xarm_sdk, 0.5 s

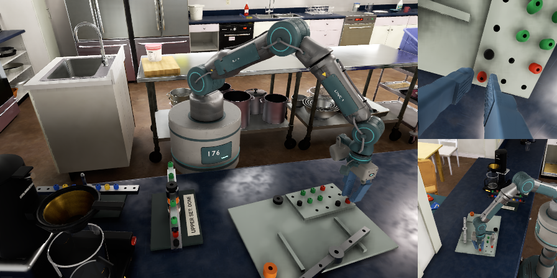R 598 315 54, 0 0 -100, -100 5 0, 23. Base. Camera 1120 -377 720, -81 29 -52, 34 94 -1
arm.set_servo_cartesian([597.7, 314.8, 54.3, -179.8, -0.3, -92.7])
arm.set_gripper_position(215)
base.move(0.0, 0.0, 0.0)

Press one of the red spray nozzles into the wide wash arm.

arm.set_servo_cartesian([599.0, 314.4, 34.1, -179.7, 0.1, -92.7])
arm.set_gripper_position(0)
base.move(0.2, 0.1, 0.0)
